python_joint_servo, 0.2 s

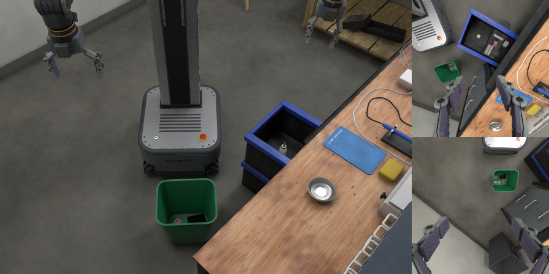R joints 22 0 83 0 -105 0, 532 -215 1015, 0 0 -100, 0 100 0, 106. L joints -33 75 97 72 -58 -8, 329 494 968, 0 -1 -100, 26 97 -1, 60. Torso joints 930. Camera 1312 126 1730, -62 0 -79, 1 100 -1
right.servo_j([0.389, 0.000, 1.447, 0.000, -1.837, 0.000])
right.gripper.move(0.106)
left.servo_j([-0.580, 1.316, 1.690, 1.258, -1.018, -0.136])
left.gripper.move(0.060)
torso.move(0.930)

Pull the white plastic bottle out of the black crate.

right.servo_j([0.390, 0.001, 1.446, 0.000, -1.836, 0.000])
left.servo_j([-0.553, 1.176, 1.642, 1.154, -1.044, -0.397])
